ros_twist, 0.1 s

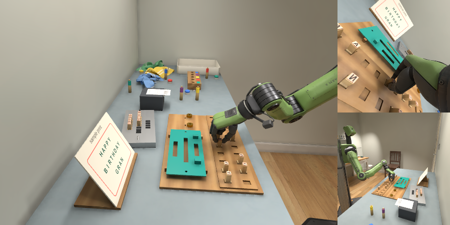R 484 -449 42, -17 -26 -95, 75 -66 4, 3, tips 15 33 124, 16 59 126, 6 43 74, -10 40 66. Base. Camera 1077 6 482, -56 -71 -42, -79 61 3

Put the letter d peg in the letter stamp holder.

twist: {linear: {x: 0.000, y: 0.000, z: 0.000}, angular: {x: 0.00, y: 0.00, z: 0.00}}
gripper: {position: 0.000}
thumb: {thumb_x: 0.002, thumb_y: 0.044, thumb_z: -0.020}
index: {index_x: 0.006, index_y: -0.039, index_z: -0.016}
middle: {middle_x: 0.000, middle_y: 0.000, middle_z: -0.010}
ring: {ring_x: 0.000, ring_y: 0.000, ring_z: -0.010}
cmd_vel: {linear: {x: 0.000, y: 0.000}, angular: {z: 0.00}}
